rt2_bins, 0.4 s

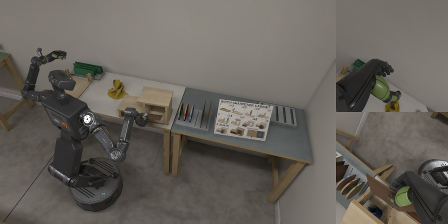R 322 -489 256, 91 5 -41, -38 -32 -87, 0, tips 10 37 124, 21 52 124, 3 50 125, -12 47 118, -27 48 109. L 398 407 460, 67 -69 -26, -72 -70 -2, 60, tips 15 -10 124, 21 -85 126, 4 -84 126, -13 -85 122, -28 -87 109. Base. Camera -617 -1210 1528, 60 35 -71, 52 -86 1

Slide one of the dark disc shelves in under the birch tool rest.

0 143 129 127 128 110 125 255 130 128 128 128 127 128 128 128 128 128 128 128 128 128 128 128 128 128 128 128 128 96 128 128 128 128 128 128 128 128 128 128 128 128 128 128 128 128 128 128
